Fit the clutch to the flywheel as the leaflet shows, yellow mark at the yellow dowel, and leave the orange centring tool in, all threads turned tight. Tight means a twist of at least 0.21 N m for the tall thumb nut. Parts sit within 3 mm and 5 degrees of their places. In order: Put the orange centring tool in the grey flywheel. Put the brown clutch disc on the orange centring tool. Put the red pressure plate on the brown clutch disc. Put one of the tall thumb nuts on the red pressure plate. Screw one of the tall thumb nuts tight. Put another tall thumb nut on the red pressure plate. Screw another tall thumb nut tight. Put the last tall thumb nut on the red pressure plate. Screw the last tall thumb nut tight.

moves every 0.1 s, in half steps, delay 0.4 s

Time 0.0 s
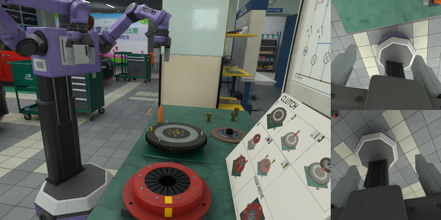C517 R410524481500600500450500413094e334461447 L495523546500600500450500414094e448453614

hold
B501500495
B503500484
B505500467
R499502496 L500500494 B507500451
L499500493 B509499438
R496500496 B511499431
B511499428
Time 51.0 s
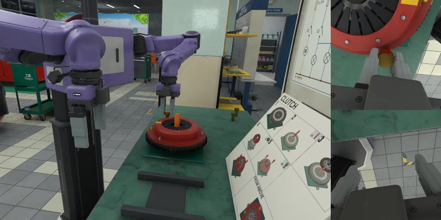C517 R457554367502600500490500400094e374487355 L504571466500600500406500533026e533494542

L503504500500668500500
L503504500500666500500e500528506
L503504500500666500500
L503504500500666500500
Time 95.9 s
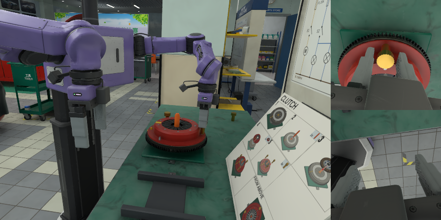C517 R457554367502600500490500400094e374487355 L539572439500600500482500402039e536497520

L501500501500520500500e501508504
L500500500500588500500e504526510
L499500501500634500500
L500500500500656500500e506540511
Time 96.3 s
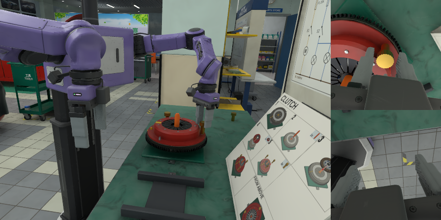C517 R457554367502600500490500400094e374487355 L539572439500600500556500417039e535492519

L500500500500664500494
L500500500500666500500e504542510
L501500501500668500500
L501500501500668500500e503538509
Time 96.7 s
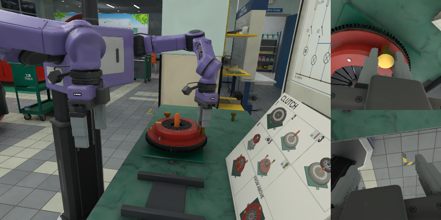C517 R457554367502600500490500400094e374487355 L539572439500600500518500402027e536494519

L501500501500668500500
L501500501500668500500e500536506
L501500501500668500500
L501500501500668500500e499536504
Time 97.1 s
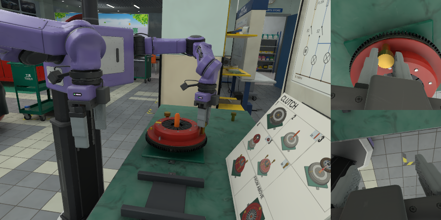C517 R457554367502600500490500400094e374487355 L539572439500600500435500424027e536500521

L501500501500668500500
L501500501500666500500e499532504
L501500501500666500500
L501500501500668500500e497534503
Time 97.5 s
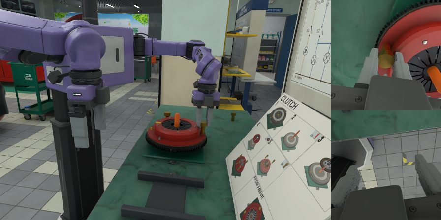C517 R457554367502600500490500400094e374487355 L539572439500600500400500504027e536505522

L501500501500668500500
L501500501500668500500e496532501
L501500501500668500500
L501500501500668500500e496530501
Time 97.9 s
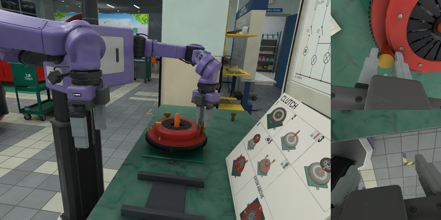C517 R457555367502600500490500400094e374487355 L539572439500600500440500580027e536509522

L503500500500668500500
L501500499500668500500e494532500
L500500500500668500500
L500500500500660500500e493532499
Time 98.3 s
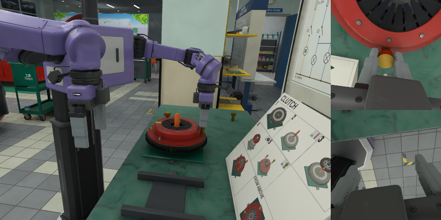C517 R457554367502600500490500400094e374487355 L539572439500600500525500597027e536514523

L500500500500618500500
L500500500500562500512
L500500500500480500500
L500500500500412500500e503488500
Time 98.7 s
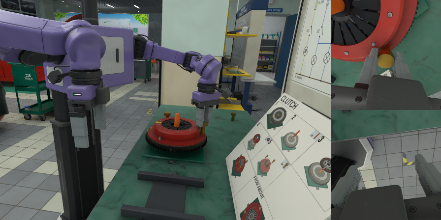C517 R457554367502600500490500400094e374487355 L539573439500600500591500541027e535518523

L500500500500366500500
L500500500500344500500e504478504
L500500500500336500500
L500500500500334500500e504474501
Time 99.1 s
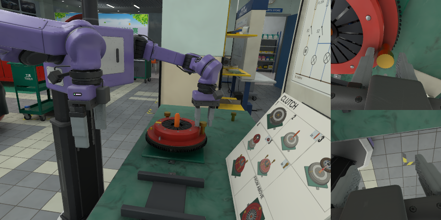C517 R457554367502600500490500400094e374487355 L539573439500600500599500513039e534521523

L500500500500332500500
L500500500500332500500e504472499
L500500500500332500500
L500498500500332500500e503474500
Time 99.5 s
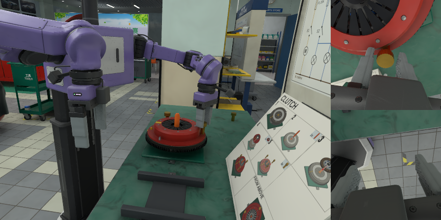C517 R457554367502600500490500400094e374487355 L539573439500600500559500581039e535517523

L500498500500332500500
L500498500500332500500e503470497
L500500500500332500500
L500500500500332500500e501472496
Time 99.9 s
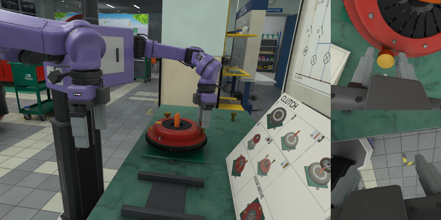C517 R457554367502600500490500400094e374487355 L539573439500600500485500599039e536513523

L500500500500332500500
L499500501500332500500e500472494
L500500503500332500500
L499500501500332500500e499468493
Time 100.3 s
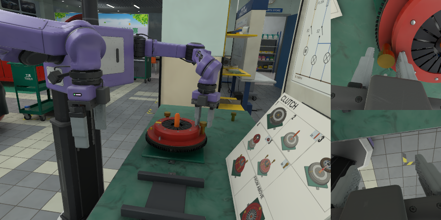C517 R457555367502600500490500400094e374487355 L539573439500600500408500539039e536508522

L500498500500334500500e499468493
L500498500500334500500
L500498500500332500500e497466494
L500500500500332500500
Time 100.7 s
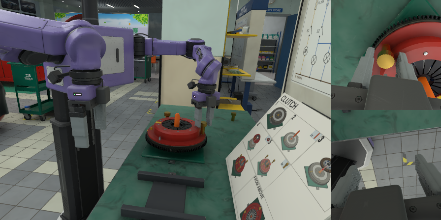C517 R457554367502600500490500400094e374487355 L539573439500600500412501453039e536503521

L500500500500332500500e496468493
L501500501500340500500
L501500501499382501500
L500500500500430500500
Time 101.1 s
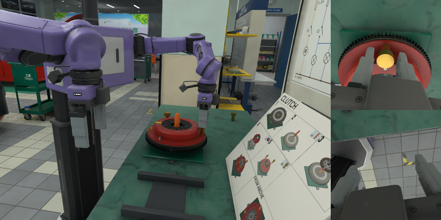C517 R457554367502600500490500400094e374487355 L539573439500600501482501402039e536497520

hold
hold
hold
hold
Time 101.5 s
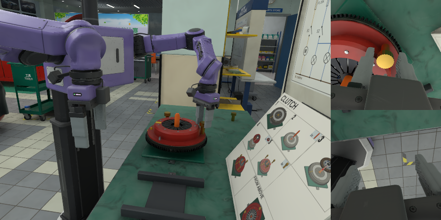C517 R457554367502600500490500400094e374487355 L539573439500600500556501417039e535492519

L501500501500550500484e504520507
L501500501500600500500
L501500501500642500500e506536514
L501500501500660500500
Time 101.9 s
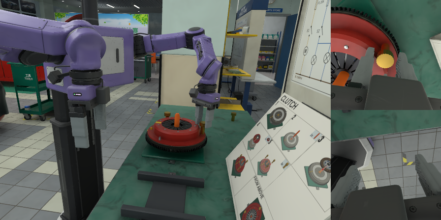C517 R457554367502600500490500400094e374487355 L539573439500600500563501422039e535491518

L501500501499666501500e504538513
L501500501499666501494
L501500501500668500500e504542510
L501500501500668500500
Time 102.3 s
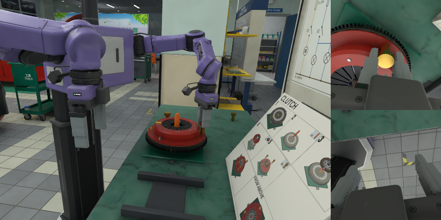C517 R457554367502600500490500400094e374487355 L539573439500600501518501402027e536494519

L501500501500668500500e501538507
L500500500500668500500
L500500500500668500500e500532508
L500500500500668500500
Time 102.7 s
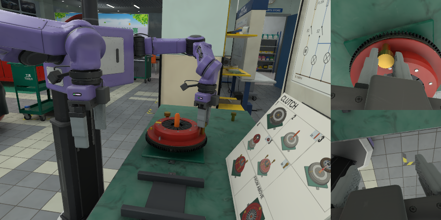C517 R457554367502600500490500400094e374487355 L539573439500600501444500417027e536499521

L500500500500668500500e499534507
L500500500500666500500
L500500500500666500500e497536506
L500500500500668500500
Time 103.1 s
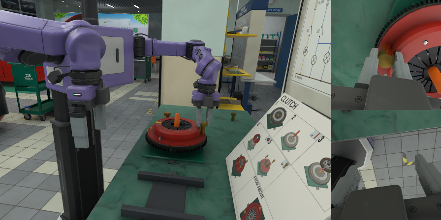C517 R457555367502600500490500400094e374487355 L539573439500600501400500504027e536505522

L500500500500668500500e496536504
L500500500500668500500
L500500500500668500500e496532501
L500500500500668500500
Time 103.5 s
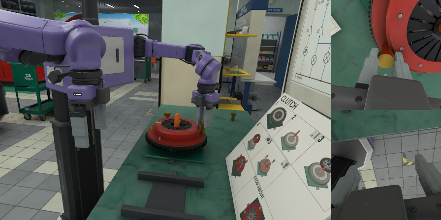C517 R457554367502600500490500400094e374487355 L539573439501600500440500580027e536509522

L500500500500668500500e494532500
L500500500500668500500
L500500500500668500500e493532499
L501500501500660500500
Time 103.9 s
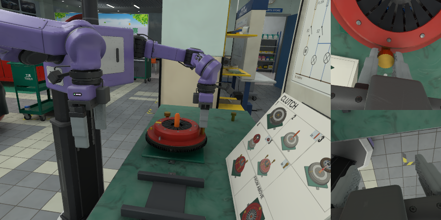C517 R457554367502600500490500400094e374487355 L539573439501600500525500597027e536514523

L501500501500618500500
L501500501500562500512
L501500501500480500500e500500497
L500500500500412500500
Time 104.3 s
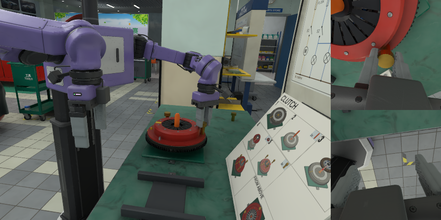C517 R457554367502600500490500400094e374487355 L539573439500600499591500540027e535519523

L500500500500364500500e504482499
L500500500500344500500
L500500500500336500500e506474497
L500500500500334500500
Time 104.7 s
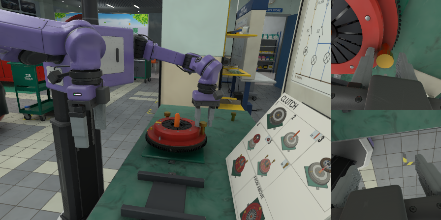C517 R457554367502600500490500400094e374487355 L539573439500600499599500513039e534521523

L500500500500332500500e504474499
L500498500500332500500
L499500501500332500500e503476497
L500498500500332500500
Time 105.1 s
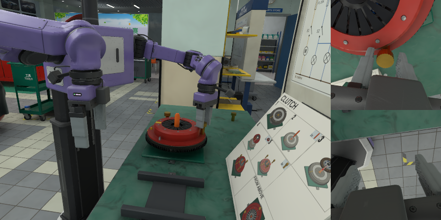C517 R457554367502600500490500400094e374487355 L539573439500600499559500581039e535517523

L500500500500332500500e503472497
L500500500499332501500
L500500500500332500500e501474496
L500498500500332500500
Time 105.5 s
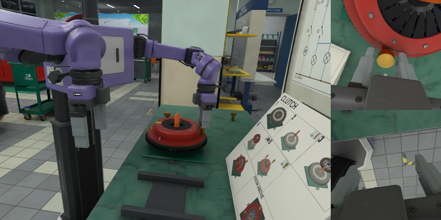C517 R457554367502600500490500400094e374487355 L539573439501600500474500596039e536513523

L500498500500332500500e501470496
L499500501500334500500
L500500500500334500500e500472494
L500498500500332500500
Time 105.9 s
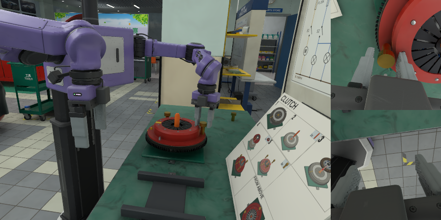C517 R457554367502600500490500400094e374487355 L539573439501600500408500539039e536508522

L500500500499332501500e499470496
L500500500499332501500
L500500500500332500500e497468494
L500498500500332500500
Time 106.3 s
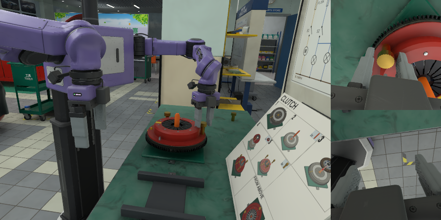C517 R457554367502600500490500400094e374487355 L539573439501600501412501453039e536503521

L500498500500332500500e496466493
L501498501500340500500
L500500503500382500500e497480497
L499500501500438500484
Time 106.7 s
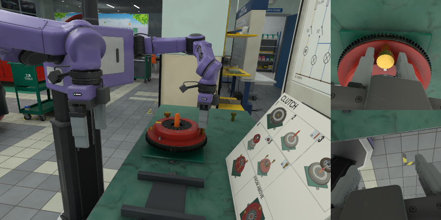C517 R457554367502600500490500400094e374487355 L539573439500600500471500404039e536498520

L500500500500518500500
L500500500500582500500e503518506
L500500500500626500500
L500500500500646500494e504534510
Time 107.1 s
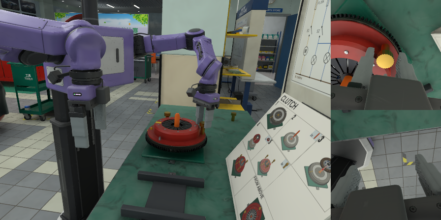C517 R457554367502600500490500400094e374487355 L539573439500600500556500417038e535492519

L500500500500652500500
L500500500500654500500e504540510
L500500500500656500500
L500500500500656500500e503538509
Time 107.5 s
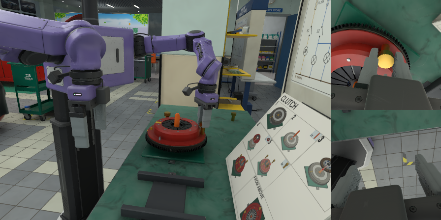C517 R457554367502600500490500400094e374487355 L539573439500600500521500402027e536494519

L500500500500656500500
L501500501500656500500e500534508
L501500501500656500500
L501500501500656500500e500528506
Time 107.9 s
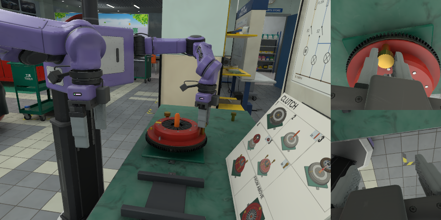C517 R457554367502600500490500400094e374487355 L539573439500600500442500418027e536499521

L501500501500656500500
L501500501500656500500e499530504
L501500501500656500500
L501500501500656500500e497532503
